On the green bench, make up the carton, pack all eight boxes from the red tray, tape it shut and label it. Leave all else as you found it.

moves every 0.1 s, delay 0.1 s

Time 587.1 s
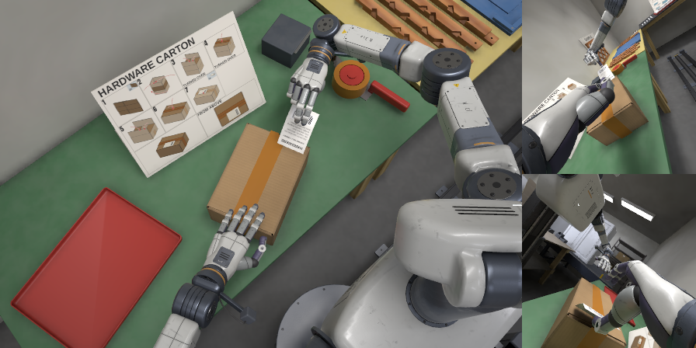C568 R522757392473571435473429434072t516497622i524584625m507585625r490540566l479539560e595715391 L483768309515593533460536416033t555408566i527366607m505354610r483367608l459386595e437714201

Rt498506500
hold
Rt499503501
Rt499503501
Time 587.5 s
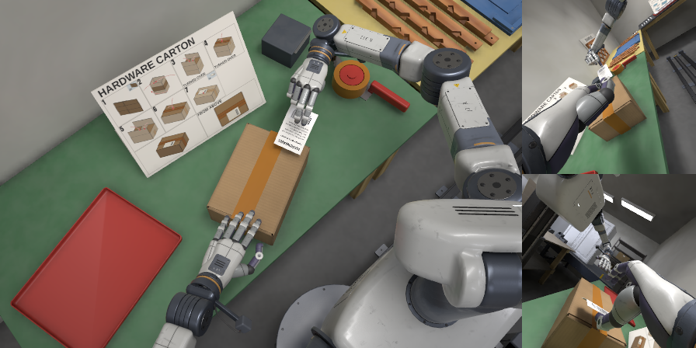C568 R522757392474571435473429434066t514504622i524584625m507585625r490540566l479539560e595715392 L482767306516593533460536416033t556408566i527366607m505354610r483367608l459386595e437709197

hold
Rt500503500
Rt501503500
Rt501503500 L500501500
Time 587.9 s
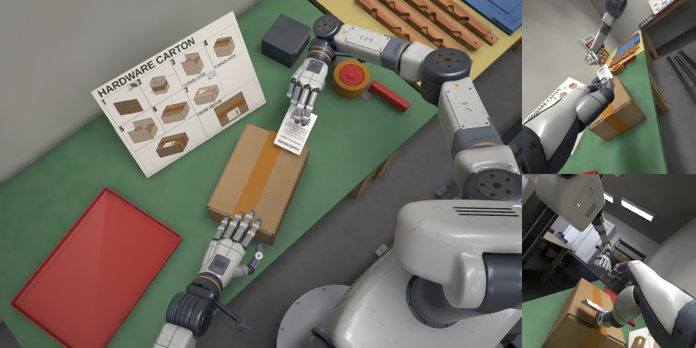C568 R522757392474571435473429434062t513508623i524584625m507585625r490540566l479539560e595715391 L482767306516593533460536416033t555408566i527366607m505354610r483367608l459386595e437709197

Rt501503500
Rt501502500
Rt501502501
Rt501501501
